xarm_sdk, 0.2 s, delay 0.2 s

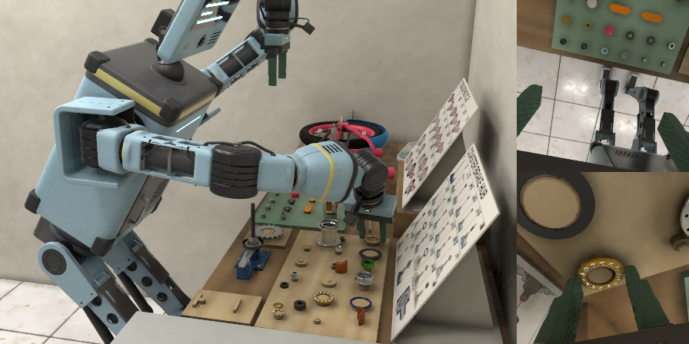R 649 -57 32, 8 41 -91, -98 18 0, 40. L 354 213 354, 0 0 -100, 0 -100 0, 110. Base. Camera 715 -1389 627, -24 92 -32, 97 25 -1
right.set_servo_cartesian([649.3, -57.2, 32.4, -179.9, 25.0, -100.6])
right.set_gripper_position(310)
left.set_servo_cartesian([354.0, 213.1, 353.9, -180.0, 0.0, 0.2])
left.set_gripper_position(850)
base.move(0.0, 0.0, 0.0)

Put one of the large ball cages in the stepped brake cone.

right.set_servo_cartesian([635.2, -64.5, 77.9, -180.0, 25.0, -100.6])
right.set_gripper_position(233)
left.set_servo_cartesian([354.0, 213.1, 353.9, -180.0, -0.1, 0.2])
base.move(-0.1, -0.1, 0.0)
